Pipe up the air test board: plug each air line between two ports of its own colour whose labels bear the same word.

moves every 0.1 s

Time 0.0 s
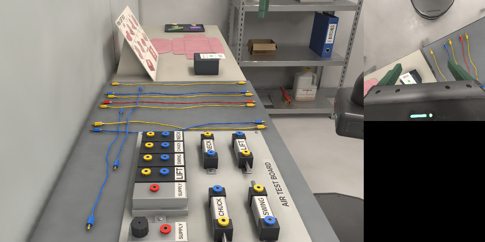C527 R578559588500600500466500406110e645470532

R501499499
B503503504
B509510514
R499500499 B518521527
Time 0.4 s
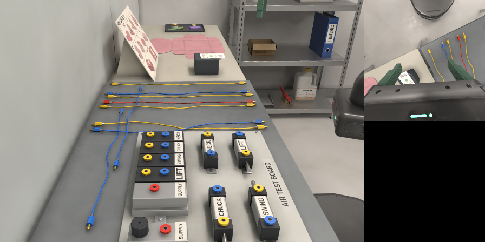C527 R573559584500600500469500405110e643470530

B527531539
B534540549
B537545557
B539548560
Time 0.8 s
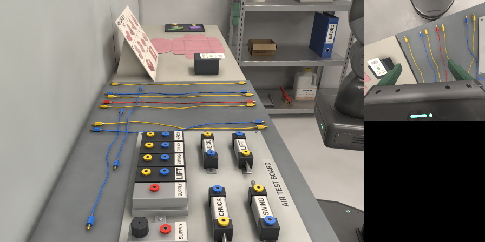C527 R544559554500600500484500401110e623470514

B539547560
B537544556
B532539550
B526531540
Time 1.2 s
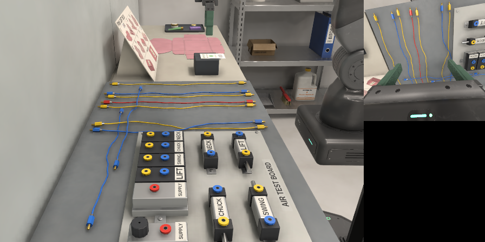C527 R519559519500600500500500400110e603470491

B518522528
B509511514
hold
hold
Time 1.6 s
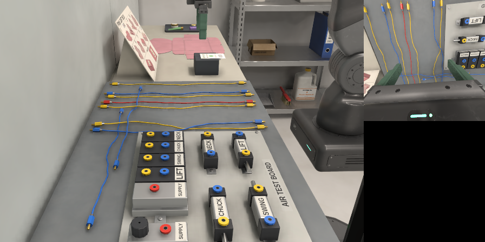C527 R515559510500600500503500400110e598470482

hold
hold
hold
hold
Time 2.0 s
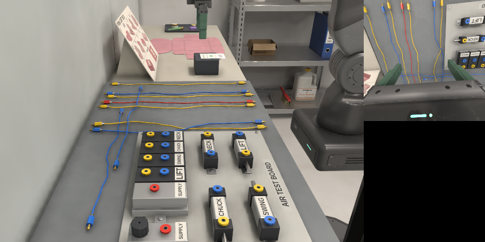C527 R515559510500600500503500400110e597470483

hold
R513497504501500495483
R526497509502500489466
R536510513501500483500
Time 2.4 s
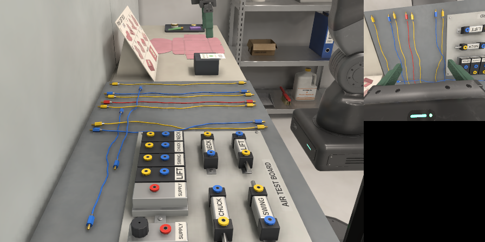C527 R522559513511599502503501400110e598470483

R540527515501500478460
R539540516501500476460
R538547515501500476461
R537550514501500477500
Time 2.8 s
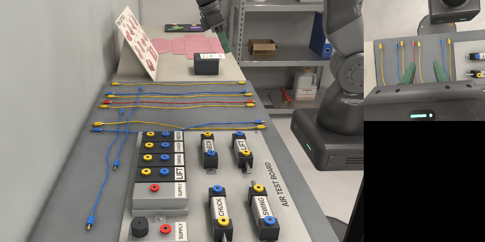C527 R538577520544590502504501400041e586474486

R535550512501500478482
R534550512501500479500
R533549512500500480500
R531546511500499482500
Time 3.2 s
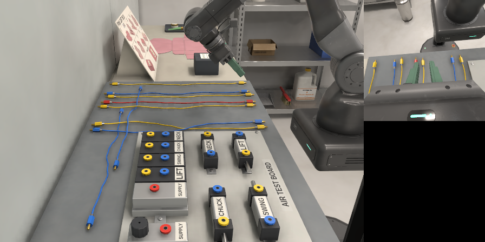C527 R552598525570572503504500400024e566484493

R527541509501499484500
R521534505501499487500
R515528503500499491500
R510520502500499495500
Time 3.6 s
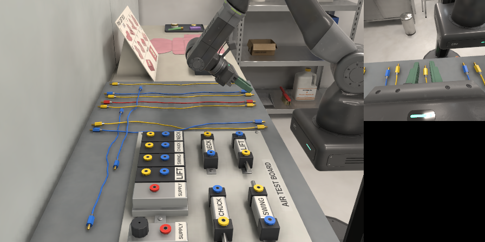C527 R561613528581558504505500400024e550497499

R506513500500500498500
R503506499
hold
hold
hold
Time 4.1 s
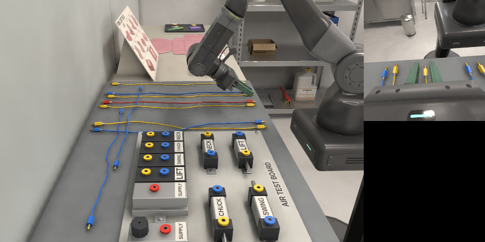C527 R561615528582557504505500400024e547500500

hold
hold
R501499499
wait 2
R501499500
hold
R501502500
R501506499
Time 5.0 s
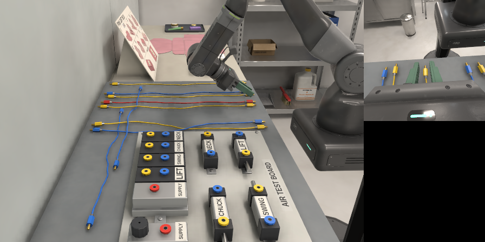C527 R561616528582557504505500400024e547500500

R501511499500501500500
R501515499
R501518500500501500500
R501519500
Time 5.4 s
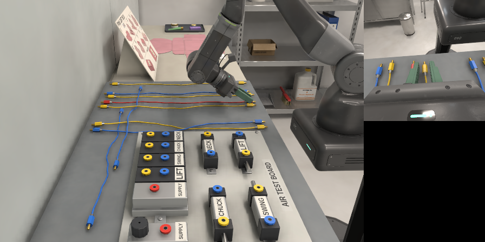C527 R561623528582557503504500400024e543505501

R501516500
R501509499
R501503499500500500476
R501501499
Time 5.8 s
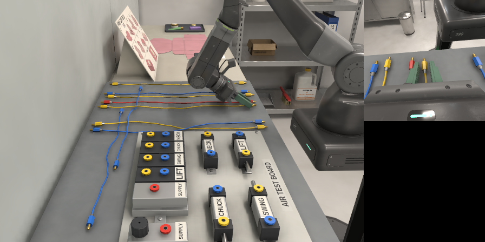C527 R561626528582557503504500400024e541508502

hold
hold
hold
hold
hold
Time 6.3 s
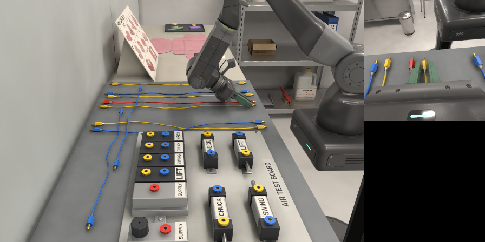C527 R561626528582557503504500400013e540508502

hold
hold
hold
R499492498502502501500
R495479494505504502500
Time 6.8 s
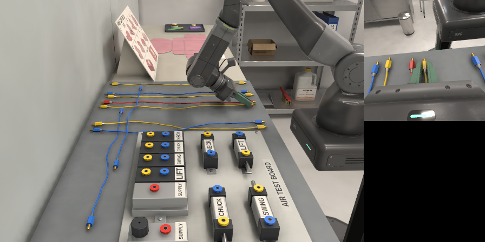C527 R561624527582558502502502400013e541507502

R486468486511508505500
R474463475518514510500
R464464466522518513500
R458468460524520514500
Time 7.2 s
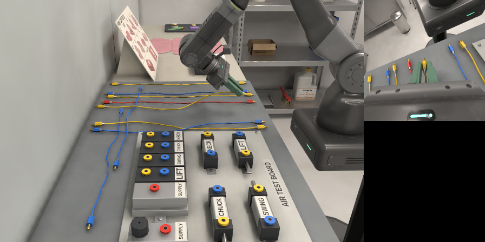C527 R548609516572569504479527406013e552494492

R454473458524520515500
R453476457523520516500
R453479456522520517500
R453481456522520517500
